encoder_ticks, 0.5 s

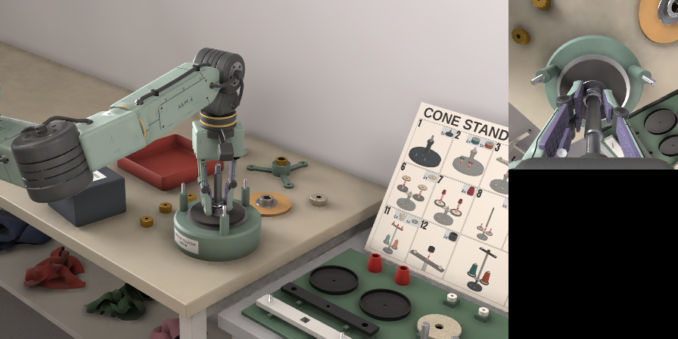R joints 104 100 -79 113 104 -96 -45, 528 -318 882, 0 0 -100, 82 -57 0, 26. Torso joints 592. Base. Camera -433 -1293 1571, 67 62 -42, 69 -73 2
3237,3187,1153,3338,3231,953,1537,26,592,0,0,2048

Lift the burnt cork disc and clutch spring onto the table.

3235,3194,1166,3331,3242,942,1536,17,592,0,0,2048
